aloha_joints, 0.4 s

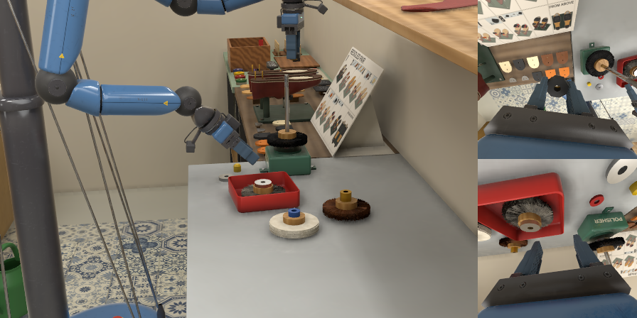R joints 0 -23 106 -4 -38 5, 443 -223 109, 71 -4 -71, 5 100 0, 62. L joints -13 49 56 0 -106 160, 679 77 308, 0 0 -100, -54 -84 0, 38. Torso joints 826. Base. Camera -57 -1913 682, 25 91 -32, 96 -28 -4
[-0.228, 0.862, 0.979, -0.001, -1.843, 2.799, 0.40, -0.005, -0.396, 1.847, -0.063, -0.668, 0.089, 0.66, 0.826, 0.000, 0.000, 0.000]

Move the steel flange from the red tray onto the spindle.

[-0.228, 0.863, 0.978, -0.001, -1.842, 2.799, 0.30, 0.156, -0.464, 1.839, -0.023, -0.590, 0.026, 0.66, 0.826, 0.000, 0.000, 0.000]
